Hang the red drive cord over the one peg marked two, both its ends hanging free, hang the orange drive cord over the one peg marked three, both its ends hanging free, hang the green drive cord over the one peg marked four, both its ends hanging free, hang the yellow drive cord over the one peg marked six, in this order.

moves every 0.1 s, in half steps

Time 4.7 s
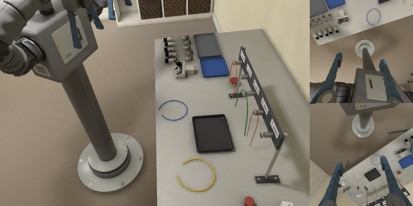C546 R425617456500600500545500589124e378579392 L448622514500600500455500411124e475586588

R500500500500500500460
R502500499500500500460
R504502499503502501460
R513506496509504501460
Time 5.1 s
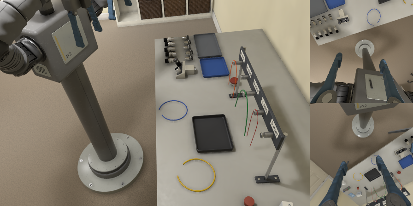C546 R425617456500600501545499589086e378579392 L448622514500600500455500411124e475586588

R527514491517508501460
R546522485530514501460
R565532479542520501460
R583538476552528500460
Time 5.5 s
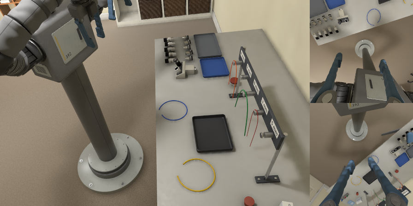C546 R432621454500599516552486584038e380586388 L448622514500600500455500411124e475586588

R594544472559532500464
R601546468561538500500
R603546467563540499500
R605546467563544499500
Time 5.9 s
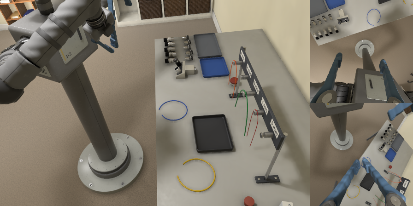C546 R447627450506588546566462564008e381604379 L448622514500600500455500411124e475586588

R607546466563546499500
R609546465560548498500
R608546463558550498500
R609546461556552499500
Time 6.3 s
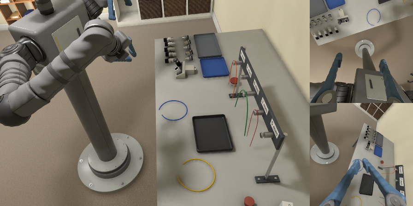C546 R462634445518572567577448536008e380622374 L448622514500600500455500411124e475586588

R609546461556552499500
R611546460555554501500
R613546458555554501500
R613546458553556502500
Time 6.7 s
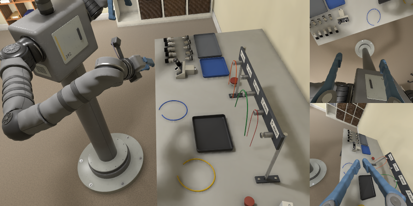C546 R481641438540548578582444492008e378638372 L448622514500600500455500411124e475586588

R614548457552558504500
R616548457552558504500e497580511
R616550455550558505500
R618550454550560505500
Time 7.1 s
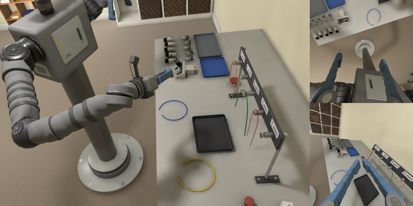C546 R497648433559532574577452458008e378651374 L448622514500600500455500411124e475586588

R617550452549560508500
R620550453547560508500
R619552452547562508500
R617552452543562509500
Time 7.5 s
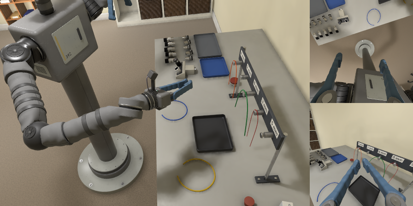C546 R515656425579518558561471426008e382660377 L448622514500600500455500411124e475586588

R613552453541562510500
R603544461537554509500e552442511
R582534474530542507500e554396504
R560522485522532503500e556354503
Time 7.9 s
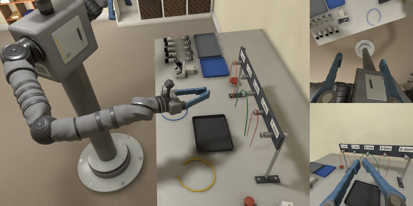C546 R532664419593513534536493407008e389656380 L448622514500600500455500411124e475586588

R548518478516526503500e556346510
R543518470512526505500e555364522
R544518461513528506500e557394532
R557524463518534509500e570414553
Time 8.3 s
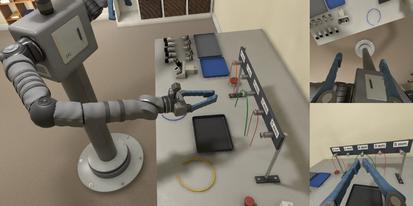C546 R538667416596512525525500403008e397636382 L448622514500600500455500411124e475586588

R575534459522546510500
R587542456525554513500
R592544452525560513500
R583540457521558514500e597480612
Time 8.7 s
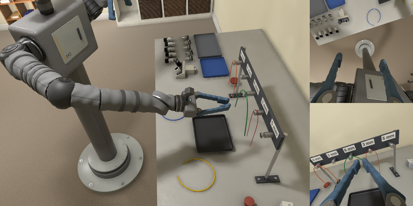C546 R550673410599516503501514401008e411628394 L448622514500600500455500411124e475586588

R569534467518550511500e581500602
R550524480513538508500e556508577
R530518490508526506500e535512552
R516510497e519510527
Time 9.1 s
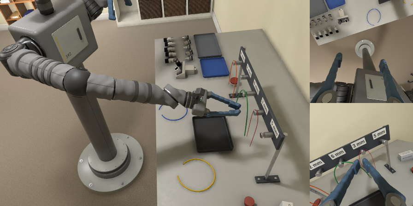C546 R560677405596522481477522405008e421629407 L448622514500600500455500411124e475586588

Re509506514
hold
hold
hold
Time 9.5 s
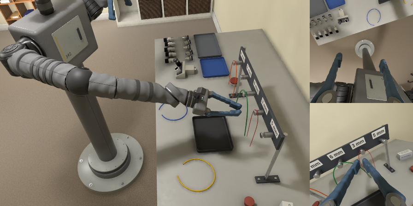C546 R560678405595522479475522406008e422630409 L448622514500600500455500411124e475586588

R509502501
R518504503502500499500e509524514
R535508504501502497500e519546532
R547510504503502495500
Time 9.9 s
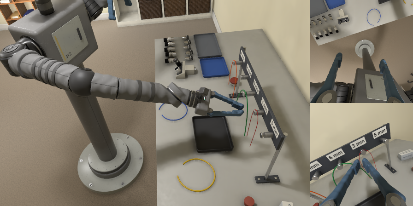C546 R563678405595522479474523406008e423632410 L448622514500600500455500411124e475586588

R551512503501502496500
R548512499
R542512499
R537510499
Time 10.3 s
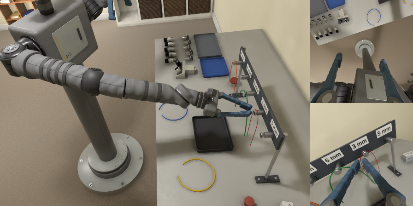C546 R571680405596521479474523406008e428641421 L448622514500600500455500411124e475586588

R529508499
R521504500
hold
hold
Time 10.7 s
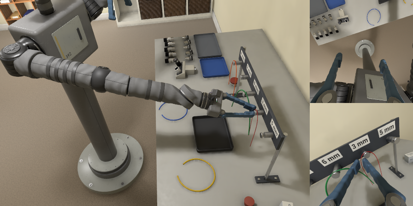C546 R574681405596521479474523406008e431649433 L448622514500600500455500411124e475586588

hold
hold
hold
hold
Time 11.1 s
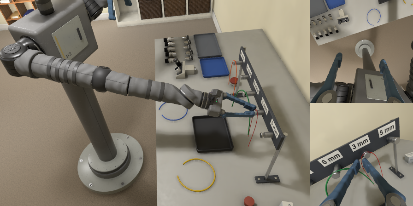C546 R574681405596520479474523406008e432650434 L448622514500600500455500411124e475586588

hold
hold
hold
hold
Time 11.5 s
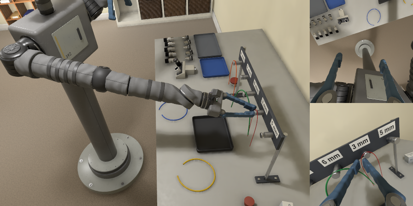C546 R574681405596520479474523406008e432650434 L448622514500600500455500411124e475586588

hold
hold
hold
hold
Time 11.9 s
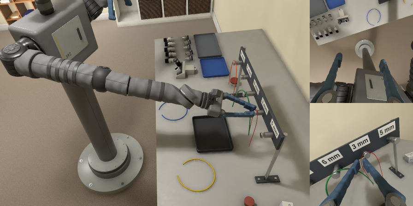C546 R574681405596520479474523406008e432650434 L448622514500600500455500411124e475586588

hold
hold
hold
hold
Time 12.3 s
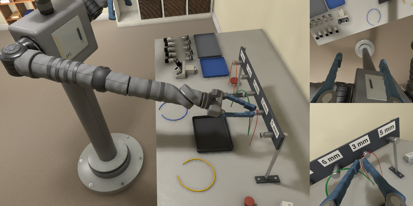C546 R574681405596520479474523406008e432650434 L448622514500600500455500411124e475586588

hold
hold
hold
hold
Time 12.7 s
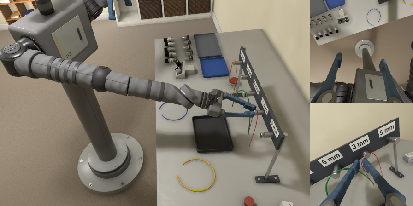C546 R574681405596520479474523406008e432650434 L448622514500600500455500411124e475586588

R502500499511504496500
R501498497523506493500
R502498499530508490500
R501496497533508492500
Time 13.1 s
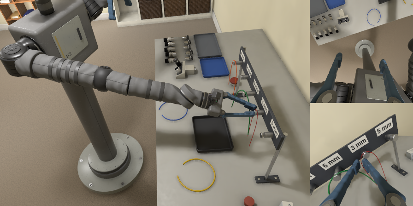C546 R574681405596520478472534410008e432652437 L448622514500600500455500411124e475586588

R499498498525506494500
hold
hold
hold
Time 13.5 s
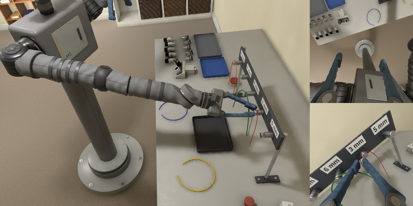C546 R574681405596520478471543414008e432652437 L448622514500600500455500411124e475586588

hold
hold
hold
hold
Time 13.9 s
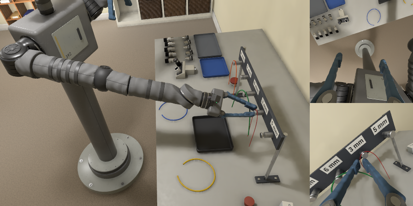C546 R574681405596520478471543414008e432652437 L448622514500600500455500411124e475586588

hold
R500500500
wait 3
R500500500500500500492
hold
hold
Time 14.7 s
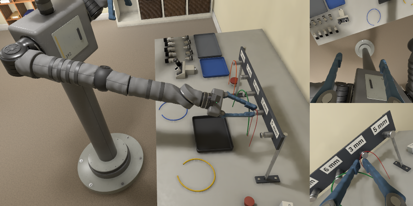C546 R574681405596520478471543414008e432652437 L448622514500600500455500411124e475586588

hold
hold
hold
hold
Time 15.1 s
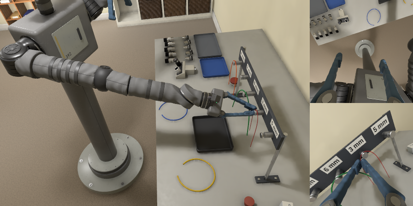C546 R574681405596520478471543414000e432652437 L448622514500600500455500411124e475586588

hold
hold
hold
hold
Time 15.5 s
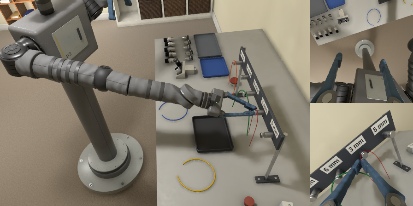C546 R574681405596520478471543414000e432652437 L448622514500600500455500411124e475586588

hold
hold
hold
hold
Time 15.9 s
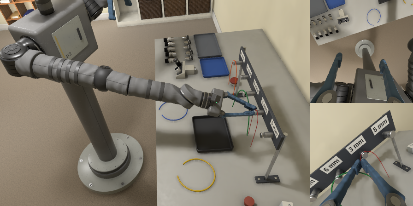C546 R574681405596520478471543414000e432652437 L448622514500600500455500411124e475586588

hold
hold
hold
hold
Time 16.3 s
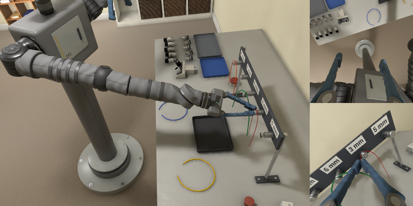C546 R574681405596520478471543414000e432652437 L448622514500600500455500411124e475586588

hold
hold
hold
hold
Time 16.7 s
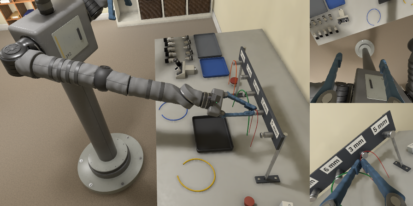C546 R574681405596520478471543414000e432652437 L448622514500600500455500411124e475586588

hold
hold
hold
hold
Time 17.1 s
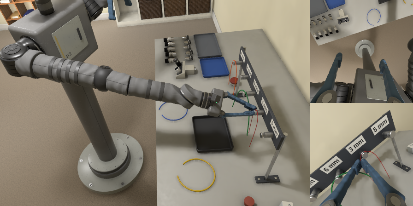C546 R574681405596520478471543414000e432652437 L448622514500600500455500411124e475586588

R501498502e498494488
R501494504502500499500
R501488508504500499500
R500482513508500499500
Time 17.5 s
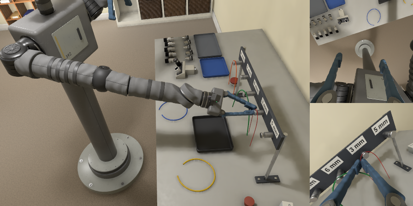C546 R575680405596520478471543414000e432650435 L448622514500600500455500411124e475586588

R498474513510500499500
R498468507511500501500
R498468501513498500500
R498470494513498500500
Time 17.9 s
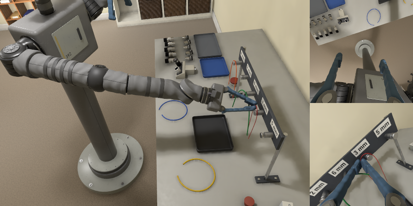C546 R574675406596521479472549417000e431644429 L448622514500600500455500411124e475586588

R498476494
R498482494507500502500
R499488498504500501500
hold
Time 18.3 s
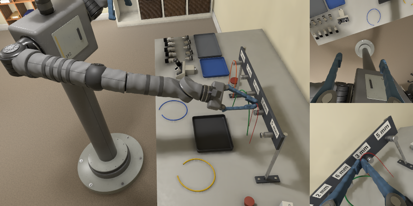C546 R574672406596522480472552419000e431640426 L448622514500600500455500411124e475586588

hold
hold
R500500500
hold
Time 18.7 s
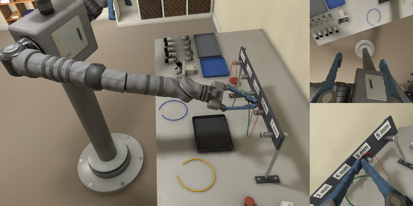C546 R574672406596522480472552419000e430640426 L448622514500600500455500411124e475586588

hold
hold
hold
hold
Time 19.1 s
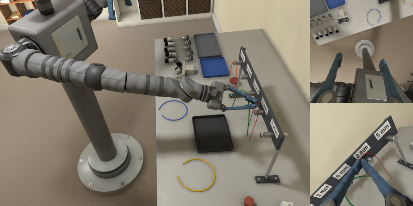C546 R574672406596522480472552419000e430640426 L448622514500600500455500411124e475586588

hold
hold
hold
hold
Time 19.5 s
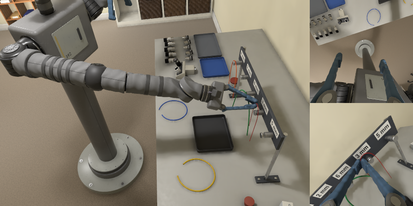C546 R574672406596522480472552419000e430640426 L448622514500600500455500411124e475586588

hold
hold
hold
hold
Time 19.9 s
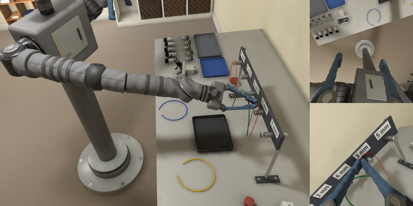C546 R574672406596522480472552419000e430640426 L448622514500600500455500411124e475586588

hold
R499496498
R500492494
R498482488
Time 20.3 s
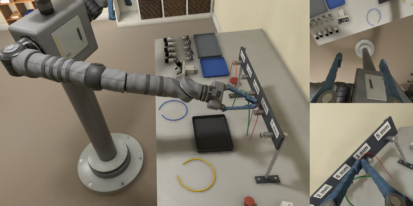C546 R574672405596522480472552419000e430640426 L448622514500600500455500411124e475586588

R498472480
R493456473
R490446468
R479440467
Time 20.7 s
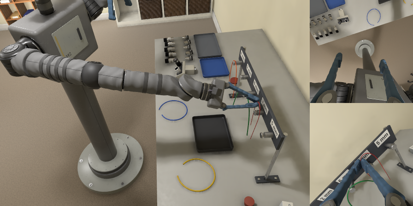C546 R573665401596521480472552419000e430636423 L448622514500600500455500411124e475586588

R468440472
R455446489e454434416
R447452511e448438416
R442458542e450444428
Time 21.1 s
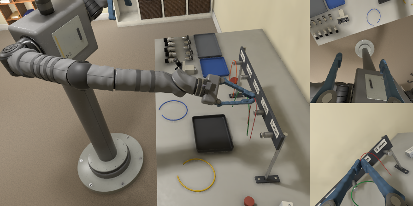C546 R567657400596522480471552419000e424626412 L448622514500600500455500411124e475586588

R444462568e458450446
R455466596
R467468613
R482466629
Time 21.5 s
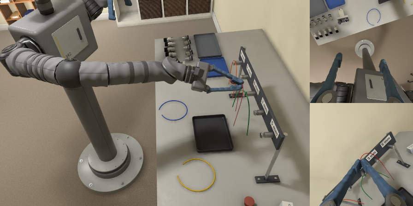C546 R560652411596521480472552419000e419619406 L448622514500600500455500411124e475586588

R494466638
R504464644
R511466641
R522466629e539478584
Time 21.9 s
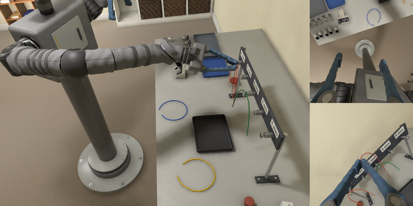C546 R560646435596521481472552419000e422614413 L448622514500600500455500411124e475586588

R533472616
R544480593
R553492573
R556508551
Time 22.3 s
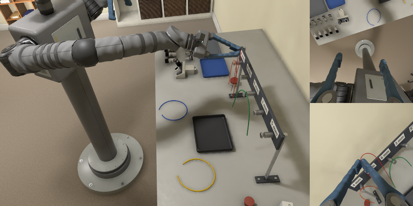C546 R567643450596522480472552419000e429614427 L448622514500600500455500411124e475586588

R555526533
R545548521
R533564512
R520580510
